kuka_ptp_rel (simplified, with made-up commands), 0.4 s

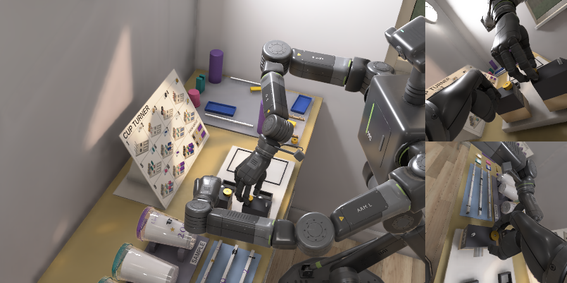R joints 94 22 -103 110 56 -56 60, 431 47 927, 0 0 -100, 75 66 0, 32, tips 14 24 124, 24 70 126, 6 72 126, -10 41 66, -22 40 59. L joints 69 19 -65 44 133 -82 -90, 536 35 918, -16 -53 -83, 18 82 -55, 0, tips 21 -44 80, 17 -49 125, 6 -43 75, -10 -40 67, -22 -39 60. Torso joints 296. Base. Camera 669 1135 2029, -8 -77 -63, -100 6 6

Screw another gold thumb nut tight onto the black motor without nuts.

R: PTP_REL {A1 -0.48, A2 -5.15, A3 0.71, A4 -2.46, A5 -0.61, A6 -1.73, A7 2.50}
R: GRIP(30.4)
R: SET_middle({middle_x 1.1, middle_y 0.1, middle_z -0.2})
L: PTP_REL {A1 -0.02, A2 0.03, A3 0.02, A4 -0.02, A5 0.02, A6 -0.04, A7 -0.05}
